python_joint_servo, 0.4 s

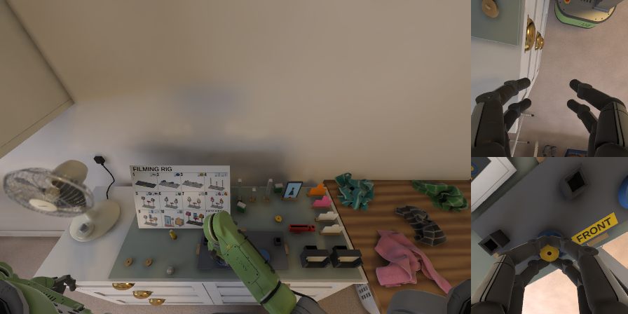R joints -42 -24 59 65 137 124 -57, 350 51 54, 0 1 -100, -55 -83 -1, 0, tips 18 -7 146, 18 4 144, -18 9 145, -18 -7 145. L joints 72 -14 45 82 119 149 56, 195 550 103, 0 0 -100, -99 -16 0, 59, tips 18 38 146, 18 -37 147, -18 -37 147, -18 37 147. Torso joints 772. Base. Camera 113 2 823, 72 0 -70, 0 -100 0
right.servo_j([-0.740, -0.414, 1.023, 1.141, 2.389, 2.168, -1.003])
right.gripper.move(0.000)
right.move_thumb(0.018, -0.007, 0.146)
right.move_index(0.018, 0.004, 0.144)
right.move_middle(-0.018, 0.009, 0.145)
right.move_ring(-0.018, -0.007, 0.145)
left.servo_j([1.256, -0.251, 0.788, 1.436, 2.074, 2.605, 0.983])
left.gripper.move(0.059)
left.move_thumb(0.018, 0.038, 0.146)
left.move_index(0.018, -0.037, 0.147)
left.move_middle(-0.018, -0.037, 0.147)
left.move_ring(-0.018, 0.037, 0.147)
torso.move(0.772)
base.move(0.000, 0.000, 0.000)

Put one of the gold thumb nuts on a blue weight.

right.servo_j([-0.740, -0.368, 0.924, 1.213, 2.369, 2.209, -0.101])
right.move_thumb(0.018, -0.005, 0.145)
right.move_index(0.018, 0.003, 0.143)
right.move_middle(-0.018, 0.006, 0.143)
right.move_ring(-0.018, -0.002, 0.143)
left.servo_j([1.256, -0.247, 0.780, 1.437, 2.080, 2.598, 0.988])
left.gripper.move(0.058)
left.move_middle(-0.018, -0.038, 0.147)
left.move_ring(-0.018, 0.038, 0.147)
torso.move(0.774)
